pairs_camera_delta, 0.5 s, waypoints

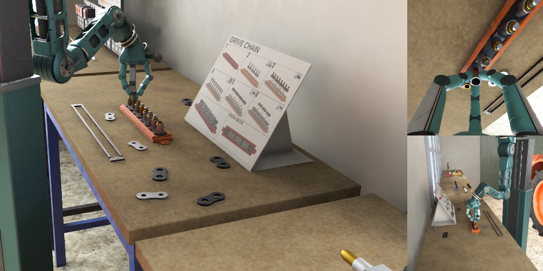R -215 -138 1684, -2 94 34, -88 15 -46, 17, tips 0 -15 152, 15 9 152, -16 9 152. Base. Camera 551, 4 -93 -35

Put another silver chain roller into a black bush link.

position x=-1 y=+25 z=+10 rotation rx=+0.1 ry=+0.1 rz=+0.0 grip=-15 thumb thumb_x=+0 thumb_y=+8 thumb_z=-4 index index_x=-12 index_y=-7 index_z=-6 middle middle_x=+10 middle_y=-6 middle_z=-6 | base forward=+0 left=+0 turn_left=+0.0
